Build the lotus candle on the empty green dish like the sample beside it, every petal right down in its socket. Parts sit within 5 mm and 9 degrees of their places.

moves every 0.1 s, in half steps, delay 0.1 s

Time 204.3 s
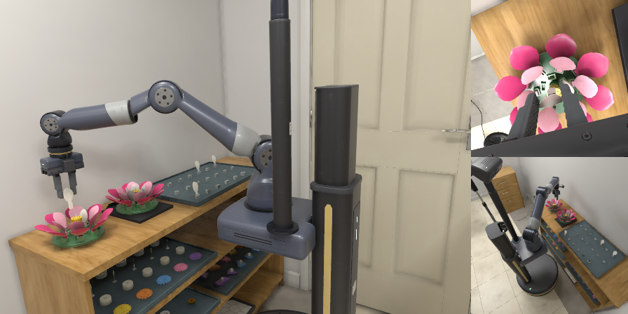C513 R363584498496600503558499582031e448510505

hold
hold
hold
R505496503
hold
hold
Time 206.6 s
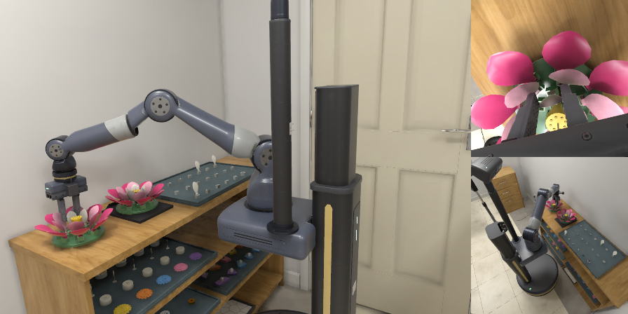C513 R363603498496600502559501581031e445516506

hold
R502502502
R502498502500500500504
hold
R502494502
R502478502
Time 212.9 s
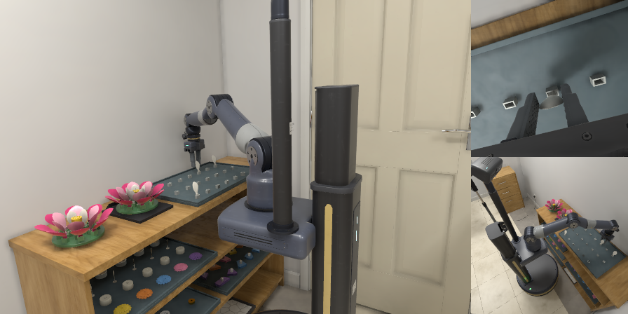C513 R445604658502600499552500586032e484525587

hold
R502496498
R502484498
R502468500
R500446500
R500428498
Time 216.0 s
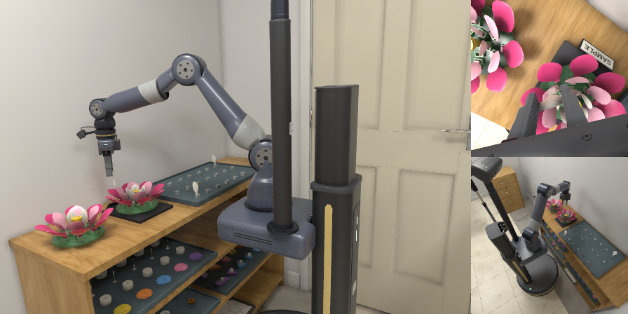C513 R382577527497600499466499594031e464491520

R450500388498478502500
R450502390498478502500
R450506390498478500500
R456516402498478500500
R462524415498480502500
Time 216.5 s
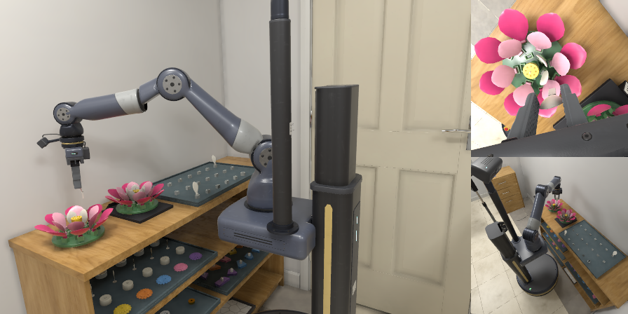C513 R369578500497600498449500586031e455501509

R474524439498486502500
R484520460498492502500
R493510483500496502500
hold
hold
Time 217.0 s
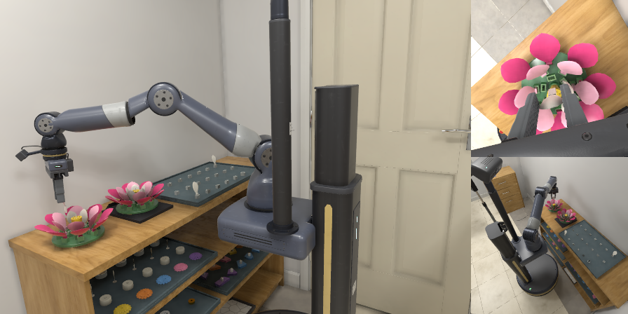C513 R363584488496600498440500580031e448511502

R502496502498500500500
hold
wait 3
R504498501
hold
hold
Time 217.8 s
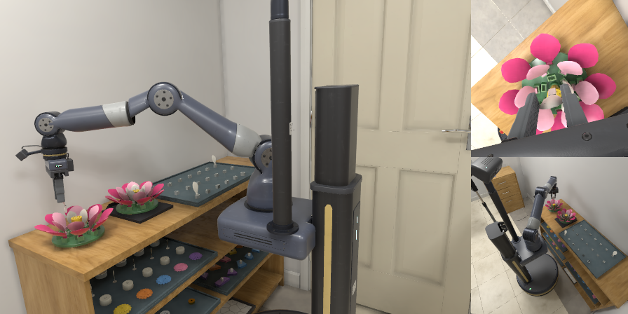C513 R363583488496600497440500580031e448510502

hold
R502526502502500498500
R502554500501500496500
R502566500501500496500
R502556500
R504540499
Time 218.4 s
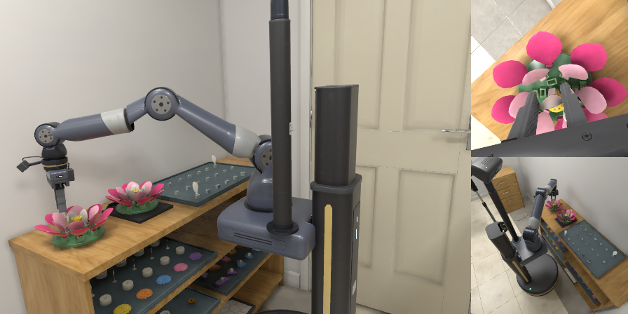C513 R363593488498600498440501580031e446515502

R504522501
R502512502
R502512502
R502514500
R502514500
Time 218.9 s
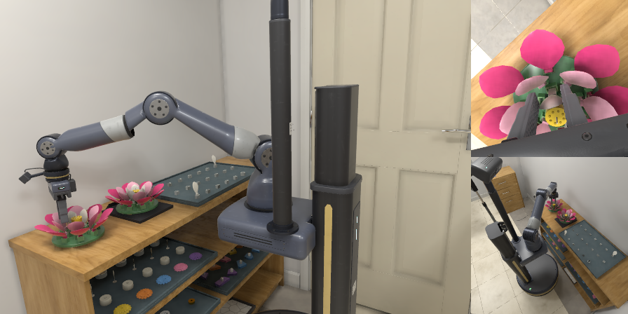C513 R363600488498600498440501580031e444517502

R502514502
R502512502
hold
hold
R502502502
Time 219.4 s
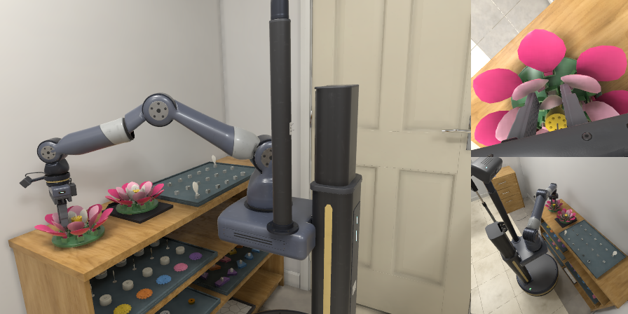C513 R363603488498600498440501580031e444519501

hold
hold
R502500502
R502498500500500500505
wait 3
R502494502
R502480502
R502464502
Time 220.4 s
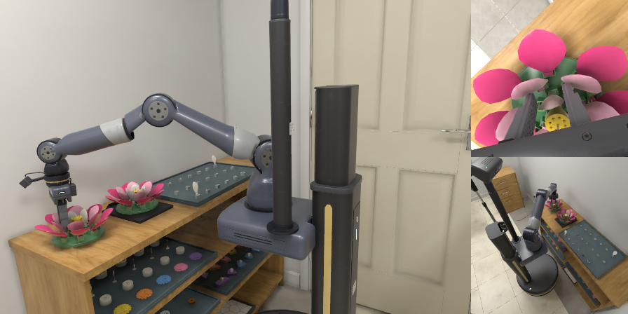C513 R363603488499600498440501580036e444519501

R502452500
R502448502
R511450508500502500500
R523458519500504500504
R540468534500512500500
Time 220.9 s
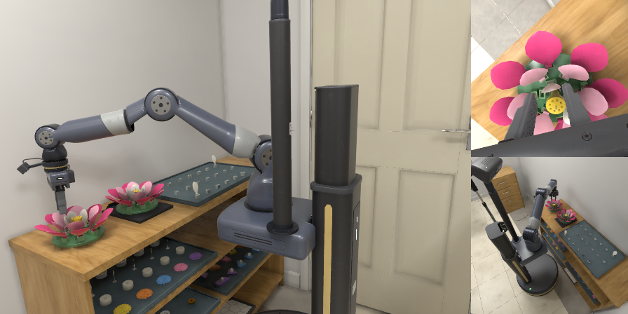C513 R364592488498600498441501581036e446514502

R556478550502520500500
R573488567502528500500
R587494579500532498500
R594496584500534498500
R596498584502536498500
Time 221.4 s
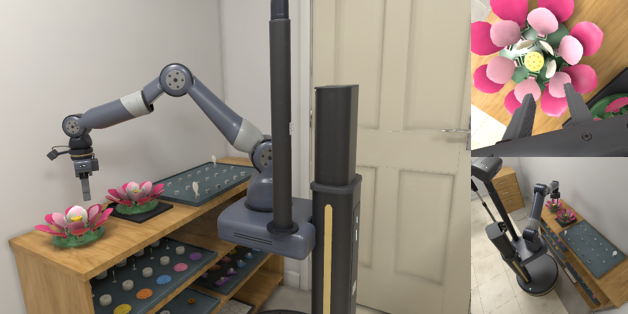C513 R380587503498600499458501591040e459496509

R596498584502536498500
R594498582502536498500
R594498584500536498500
R594498584500536498500
R592498583502534498500
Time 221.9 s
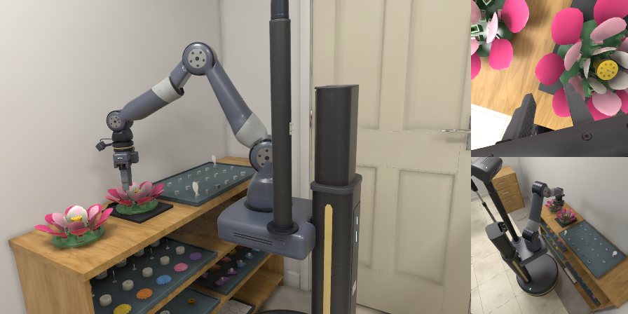C513 R406587526499600499491501600040e477482519

R592500583502534498500
R594500584502536498500
R594498584500536498500
R592500583500534498500
R592506583502534498500
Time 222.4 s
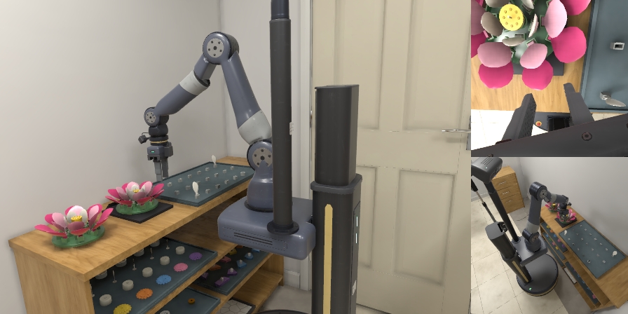C513 R431587548500600499525501597040e493475525

R584514574502534498500
R568518562500530498500
R552518548500522498500
R533516531502514498500
R517510516
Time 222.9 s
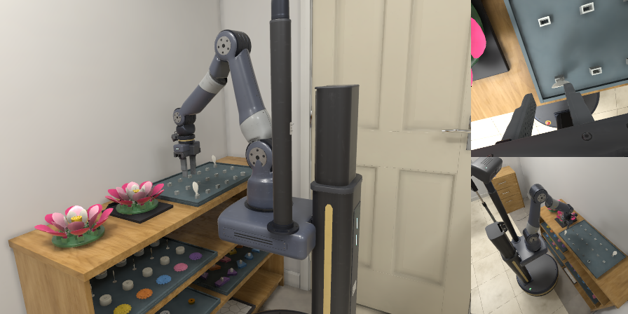C513 R452590566501600498551501586040e501473531

R505502505500502500500
hold
hold
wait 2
R500500498
R500502498
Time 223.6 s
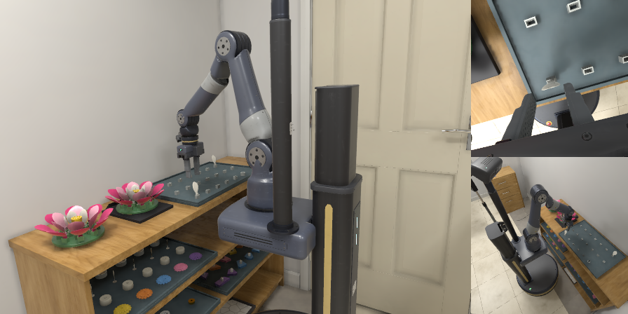C513 R454592568501600499554500584040e500473532

R500502500
hold
hold
hold
R502522500500498500500
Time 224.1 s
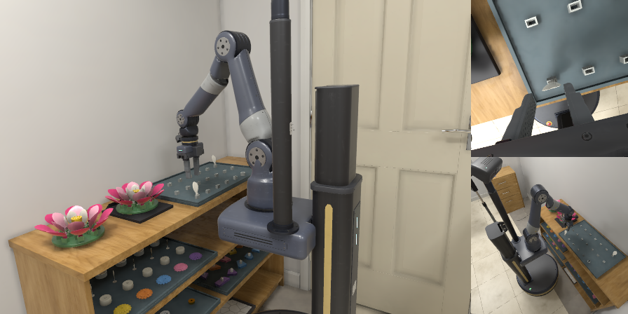C513 R454592568501600499554500584040e500473532

R504546499500494500500
R504552499
R502544500
R502528500
R502514500502500500497
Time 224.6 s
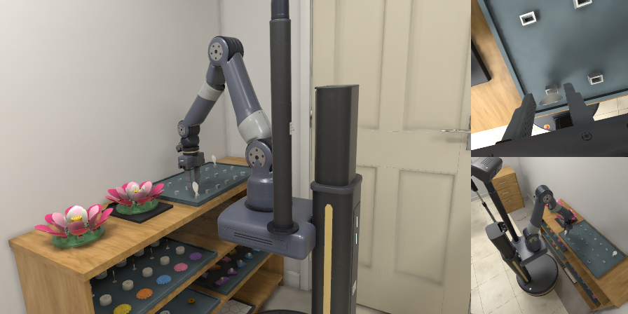C513 R454603568502600499552500586040e494477537

hold
R500500500500500500497
hold
R502500500500500500497
hold
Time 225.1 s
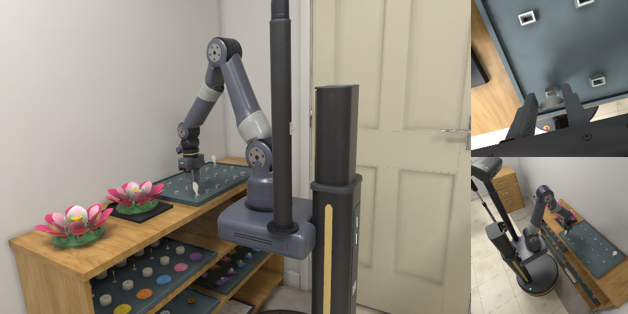C513 R454604568502600499552500586032e493477538

R502498500
R500486500500500500497
R500470500
R502448500
R502430500
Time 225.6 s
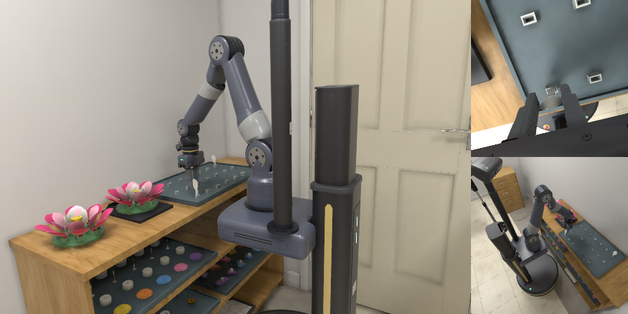C513 R454600568502600499552500586031e495476536

R495414493500498500500
R483412482500492500500
R468430465500476500500
R451454449500460502500
R435476433498444502500
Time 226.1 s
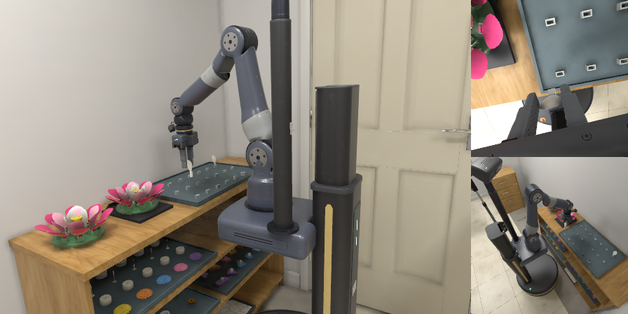C513 R449579562501600500540499592031e505471526

R423490421498432502500
R420498415500428502500
R418500414500428502500
R418500414498430502500
R418502414496428503500
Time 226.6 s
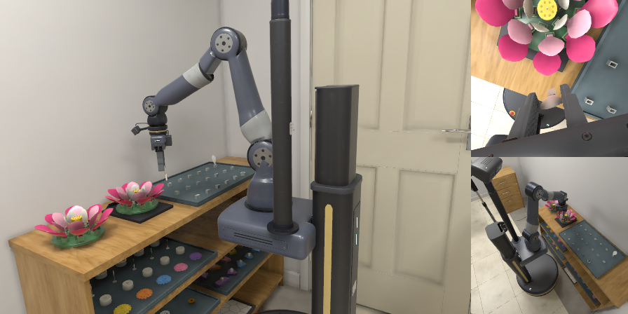C513 R427577541500600501478499598031e498472522

R418500414496428503500
R420500415498428502500
R418500414498428502500
R420500413496428503500
R420500415496428503500
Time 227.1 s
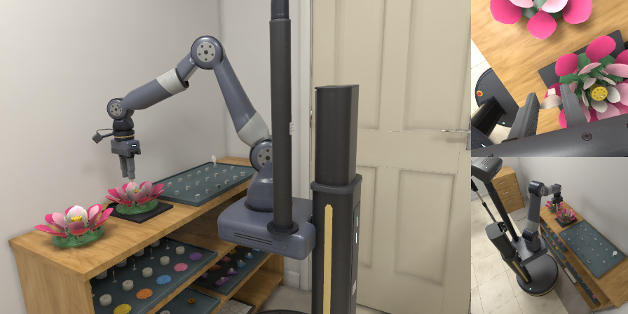C513 R404577517499600499421500562031e482479516

R420500415496430503500
R422502415496430503500
R422508417496430503500
R429518424498432500500
R441524436498440500500
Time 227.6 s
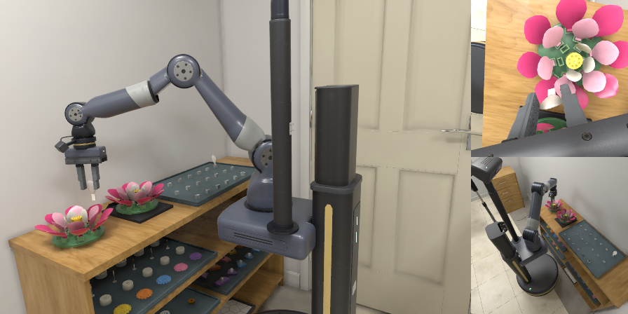C513 R382578494500600496400500499031e463492507

R456524454498454502500
R471520470498470502500
R488510488498486500500
hold
R502496502
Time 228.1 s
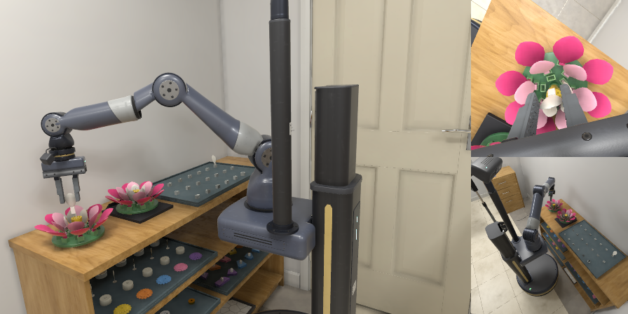C513 R373584485502600495405501468031e453504501

R502496500500500502500
R502498500
hold
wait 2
R504496501
R505496503
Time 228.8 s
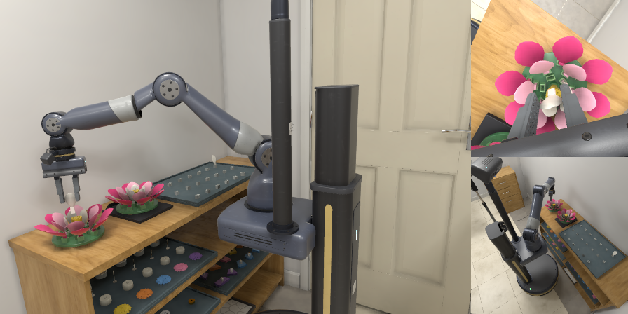C513 R373584484502600495405500468031e453504501

hold
hold
hold
R504526499500500502500
R506554499501500504500
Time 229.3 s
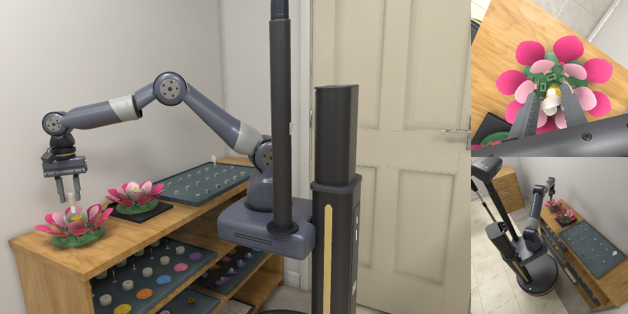C513 R373584485501600495405500468031e453504502

R504564499
R502556502
R502542502
R502522502
R502514502
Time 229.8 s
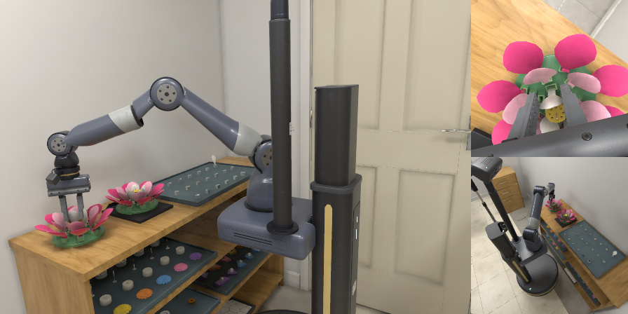C513 R373598485500600496405499468031e451507501

R504512501
R504512499
R502514500
R502516502
R502514502
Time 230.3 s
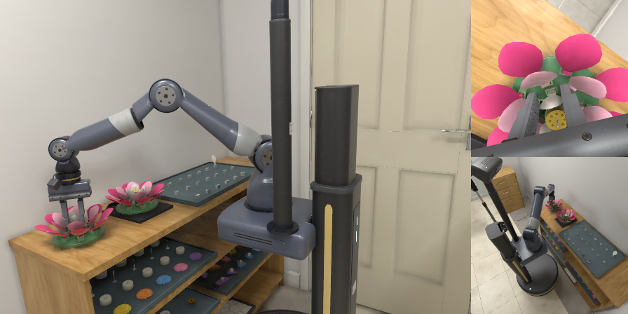C513 R373602485500600496405498468031e450508501

hold
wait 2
R502500502
R502498500500500500505
hold
hold
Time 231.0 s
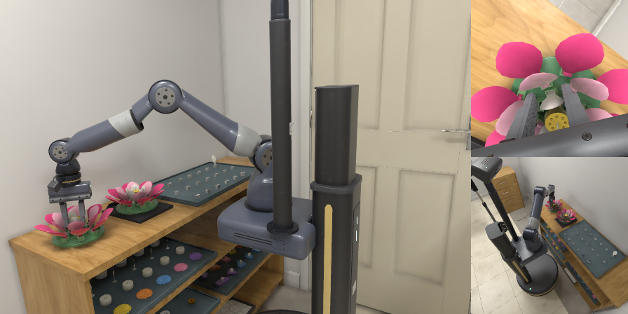C513 R373603485500600496405498468036e449509501

hold
R502494502
R502480502
R502464502
R502452500
R504448501
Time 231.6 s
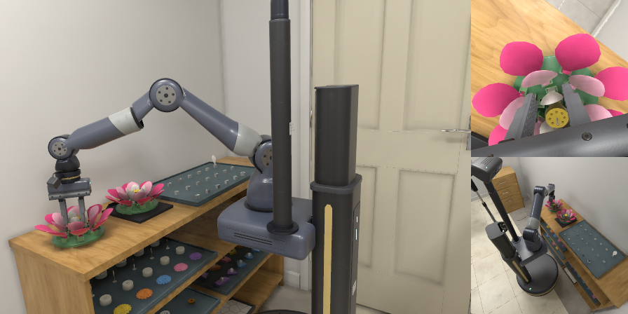C513 R373599485500600496405498468036e450507501

R508450511500502500500
R512458526500506500504
R520470550500516500500
R530480572500528500500
R541488595502540500500
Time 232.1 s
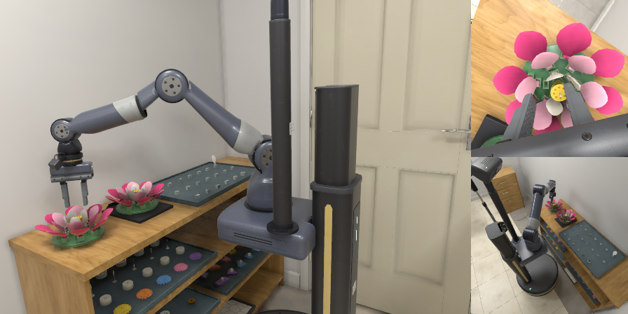C513 R376588490499600496404498474040e455501504

R548494614502548500500
R549496620502550500500
R550498622502550500500
R551498619502550500500
R551498618502550498500
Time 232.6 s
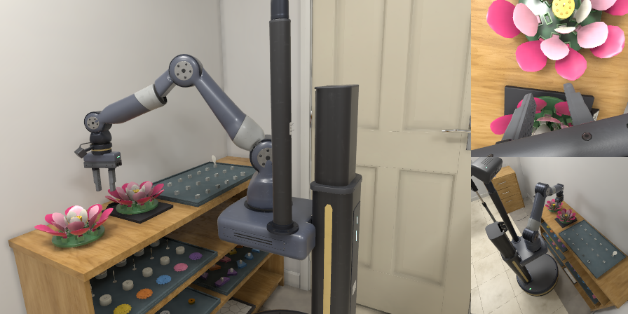C513 R388587520498600498401498517040e465490517

R551498619502550498500
R549500620502550500500
R549498618502550500500
R551498618500550498500
R551498619500550498500
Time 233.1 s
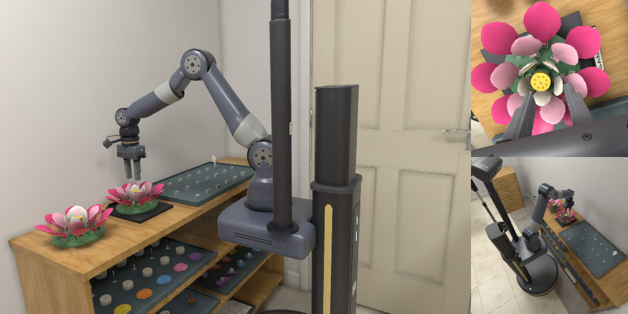C513 R403587556498600499423499564040e474486533

R549498620502550500500
R549498620502550500500
R549498618502550498500
R551500619502550498500
R551500619502550498500
